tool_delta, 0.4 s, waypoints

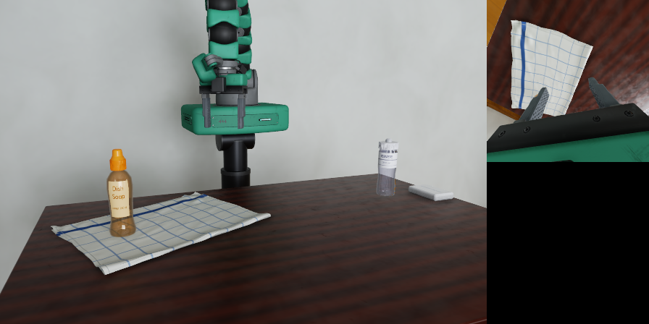R -50 94 974, -1 100 -1, 96 1 -28, 77. Camera 347, 0 20 98, 100 1 0

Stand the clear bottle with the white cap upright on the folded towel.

R569583503499500484499
